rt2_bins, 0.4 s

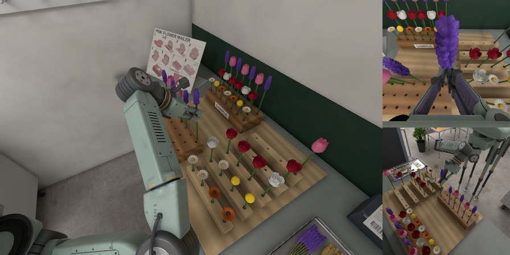R 765 157 236, 71 1 -70, 1 -100 0, 5. Base. Camera 549 -226 645, 31 60 -74, 88 -47 -2

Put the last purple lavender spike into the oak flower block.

0 127 129 128 128 128 128 245 128 128 128
